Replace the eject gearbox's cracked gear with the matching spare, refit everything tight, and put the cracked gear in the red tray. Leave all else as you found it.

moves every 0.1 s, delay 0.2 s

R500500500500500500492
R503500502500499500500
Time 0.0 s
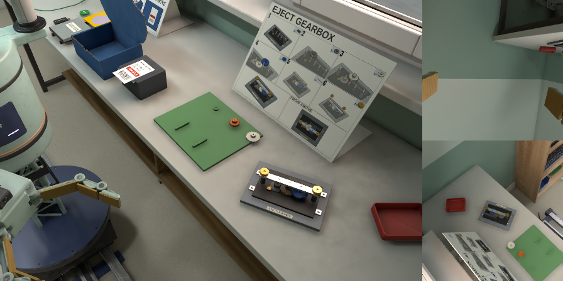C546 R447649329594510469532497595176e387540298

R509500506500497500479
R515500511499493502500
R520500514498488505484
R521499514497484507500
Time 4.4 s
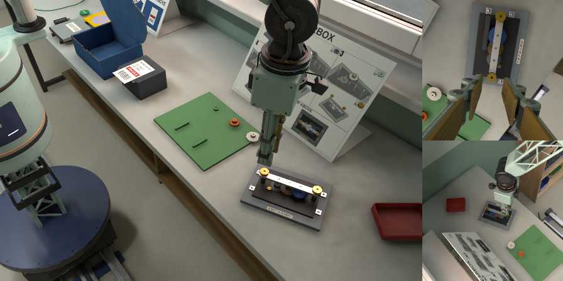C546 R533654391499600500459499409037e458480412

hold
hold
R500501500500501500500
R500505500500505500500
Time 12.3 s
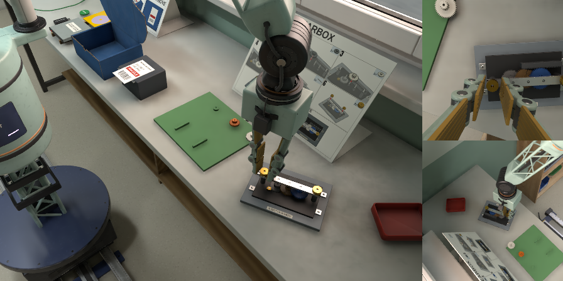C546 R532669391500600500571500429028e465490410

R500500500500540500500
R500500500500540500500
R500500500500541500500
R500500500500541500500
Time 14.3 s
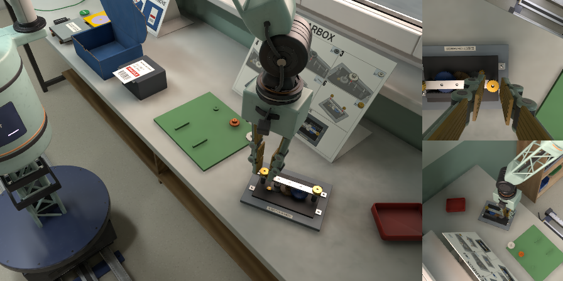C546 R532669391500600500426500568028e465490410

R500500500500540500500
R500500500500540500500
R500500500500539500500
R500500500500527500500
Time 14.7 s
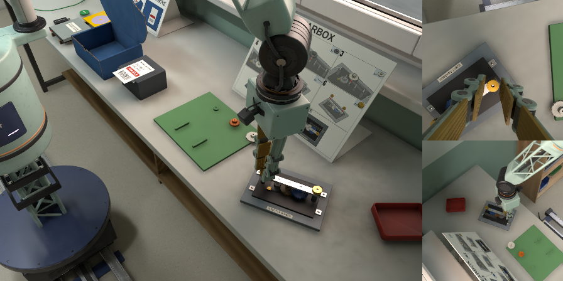C546 R532669391500600500479500598028e465490410

hold
hold
R500500501500499500486
hold
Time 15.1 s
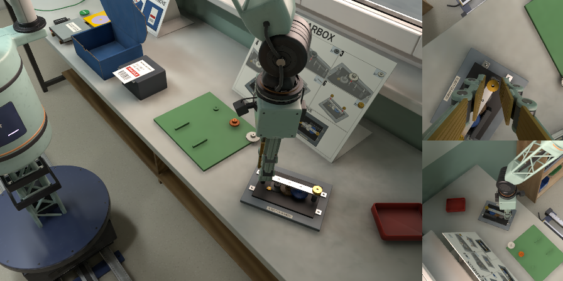C546 R532669391500600500503500600028e465490410

R500500500
hold
R500500500500499500500
R500500500500486500493
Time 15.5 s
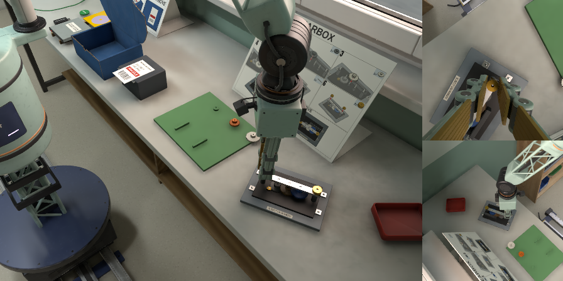C546 R532669391500600500503500600020e465490410

R500500500500470500504
R500500500500461500500
R500500500500460500500
R500500500500460500500
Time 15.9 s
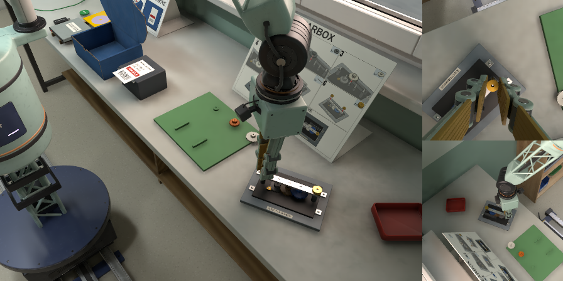C546 R532669391500600500465500594020e465490410

R500500500500460500500
R500500500500460500500
R500500500500460500500
R500500500500459500500
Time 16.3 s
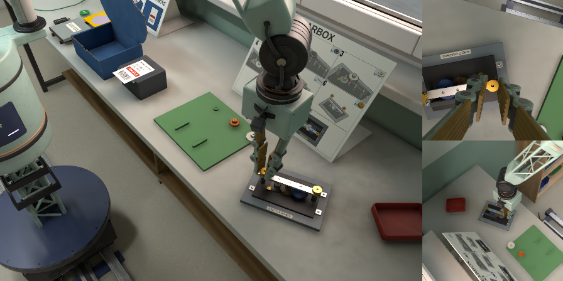C546 R532669391500600500417500556020e465490410

R500500500500460500500
R500500500500460499500
R500500500500460499500
R500500500500460500500
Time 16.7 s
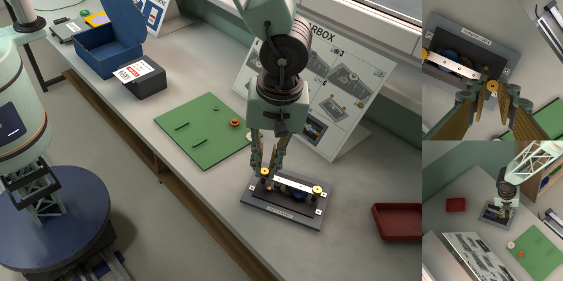C546 R532669391500600500400500498020e465490410

R500500500499460500500
R500500500499460500500
R500500500500459500500
R501500500501460501500
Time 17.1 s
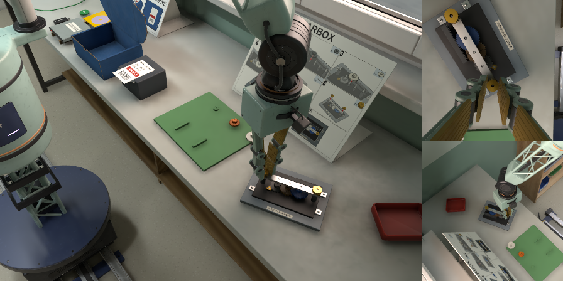C546 R532669391501600500420500440020e465489411

R500500500500460500500
R500500500499460499500
R500500500499459499500
R501500500500459501500
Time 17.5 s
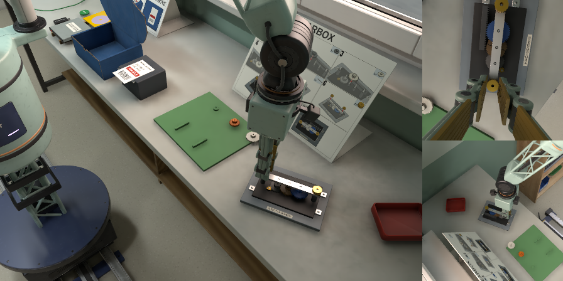C546 R532669391501600500469500405020e465489410

R501500500500460501500
R500500500500460499500
R500500500500460498500
R500500500500460500500
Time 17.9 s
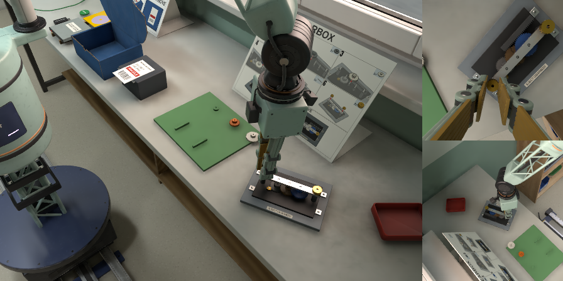C546 R532669391500600500531500405020e465490410

R501500500499460501500
R501500500500459500500
R500500500501459499500
R500500500500460499500
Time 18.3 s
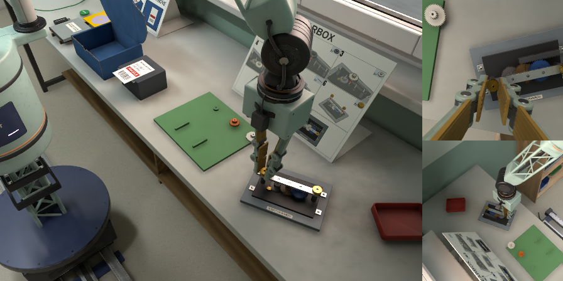C546 R532669391499600500580500441020e465490410

R500500500499460500500
R500500500499460500500
R500500500501460500500
R500500500501461500500
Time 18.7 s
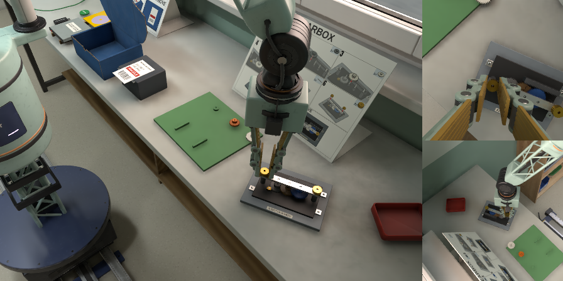C546 R532669391500600499600500498020e465490411

R500500500500460500500
R500500500499459499500
R500500500500459499500
R500500500501460500500
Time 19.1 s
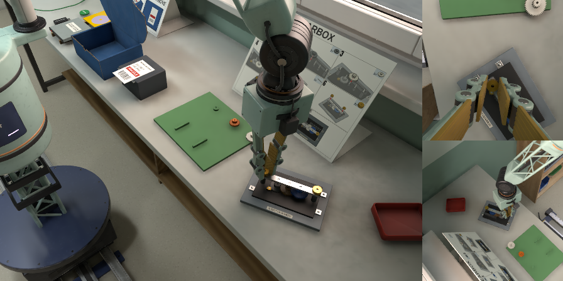C546 R532669391500600500582500557020e465489411

R500500500500467501500
R500500500499482500500
hold
hold
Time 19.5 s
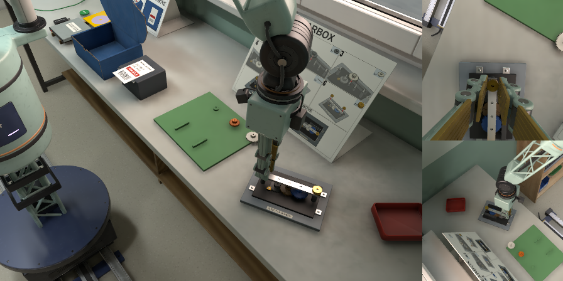C546 R532669391500600500548500588020e465490410

R500500500501500500510
R500500500500500500508
hold
hold
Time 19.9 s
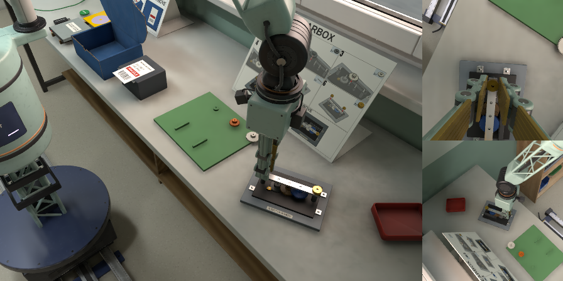C546 R532669391500600500548500588027e465490410

R500500500500501500500
R500500500500514500500
R500500500500531500500
R500500500500539500500
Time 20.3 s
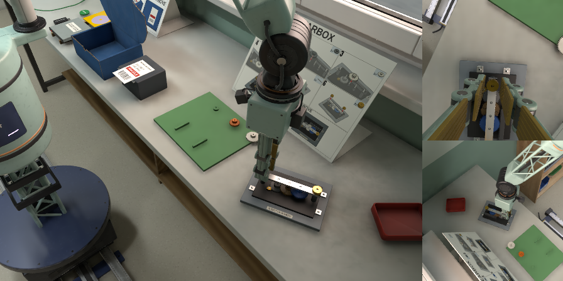C546 R532669391500600500555500583028e465490410

R500500500500541500500
R500500500500540500500
R500500500500540500500
R500500500500540500500
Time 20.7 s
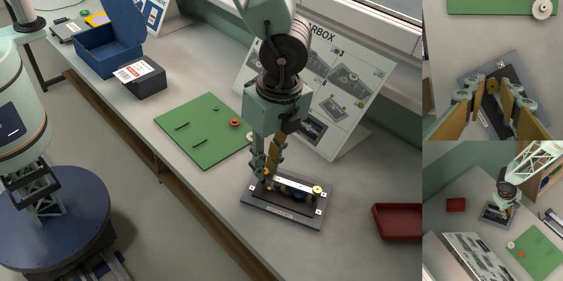C546 R532669391500600500593500537028e465490410

R500500500500541500500
R500500500500541500500
R500500500500540500500
R500500500500540500500
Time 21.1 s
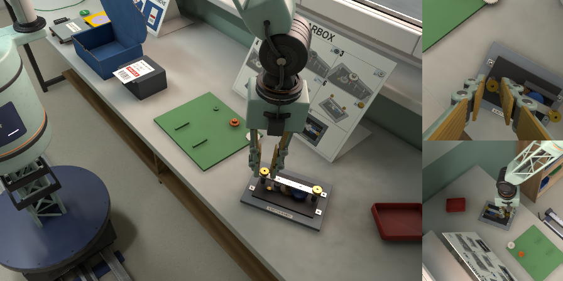C546 R532669391500600500597500475028e465490410

R500500500500540500500
R500500500500540500500
R500500500500540500500
R500500500500540500500
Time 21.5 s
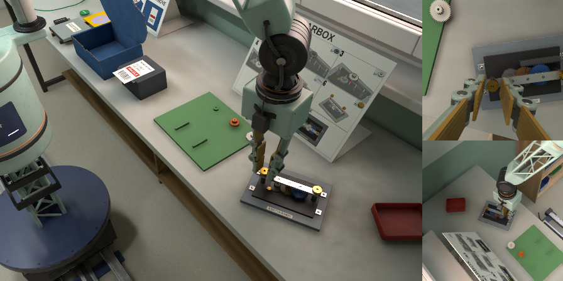C546 R532669391500600500565500424028e465490410

R500500500500540500500
R500500500500540500500
R500500500500540500500
R500500500500540500500
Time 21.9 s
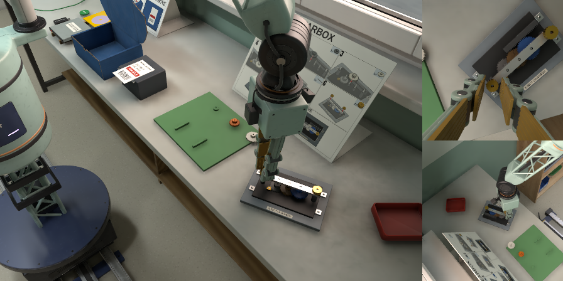C546 R532669391500600500509500400028e465489410

R500500500500541500500
R500500501500540500500
R500500501500540500500
R500500500500540500500
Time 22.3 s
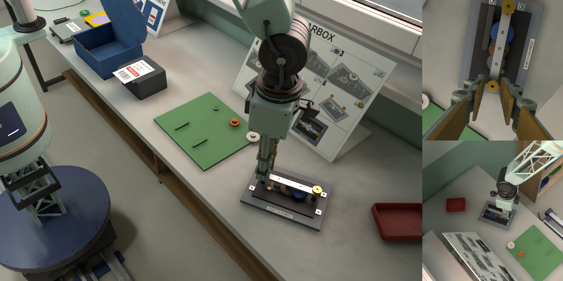C546 R532669391500600500449500414028e465489411

R500500499501540500500
R500500500501540500500
R500500500500540500500
R500500500500540500500
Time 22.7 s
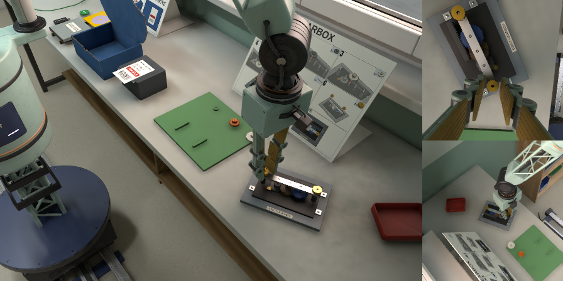C546 R532669391500600500409500460028e465490410

R500500500500540500500
R500500500500540500500
R500500501500540500500
R500500500500540500500
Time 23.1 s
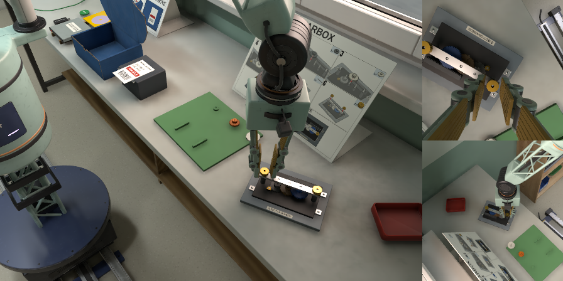C546 R532669391500600500402500520028e465490410

R500500500500540500500
R500500500500541500500
R500500500500540500500
R500500500500540500500
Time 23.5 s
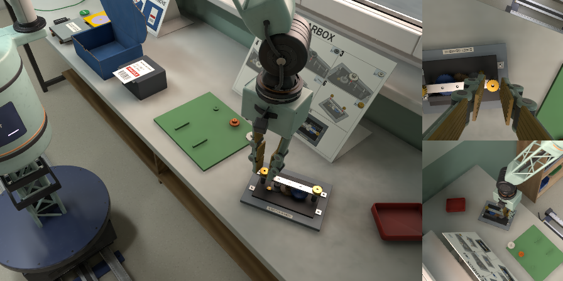C546 R532669391500600500432500573028e465489410

R500500500500540500500
R500500500500540500500
R500500500500534500500
R500500500500518500500
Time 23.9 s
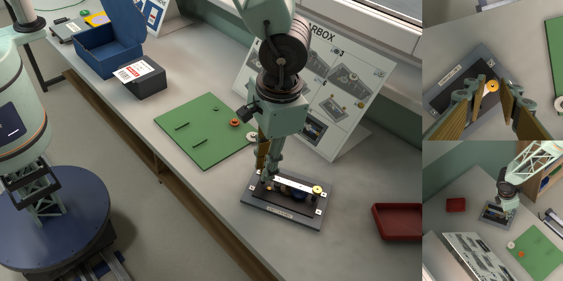C546 R532669391500600500487500599028e465489410

hold
hold
R500500500500499500486
hold
